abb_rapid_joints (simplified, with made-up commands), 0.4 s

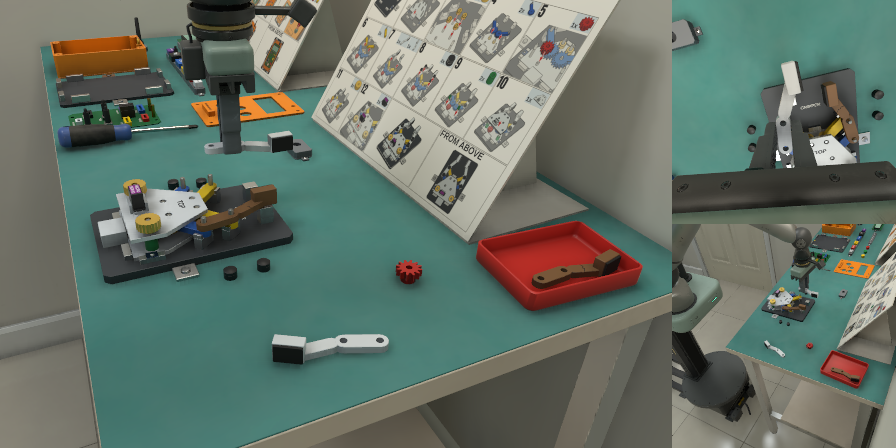R joints -22 37 1 86 -1 58 32, 577 225 88, 0 1 -100, -15 -99 0, 15. Torso joints 489. Camera 410 -401 363, 38 77 -52, 90 -43 3
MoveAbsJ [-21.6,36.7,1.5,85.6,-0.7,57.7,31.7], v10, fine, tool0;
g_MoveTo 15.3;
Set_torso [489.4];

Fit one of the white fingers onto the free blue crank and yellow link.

MoveAbsJ [-22.8,35.0,1.5,91.2,-0.8,53.8,32.9], v80, fine, tool0;
g_MoveTo 0.3;
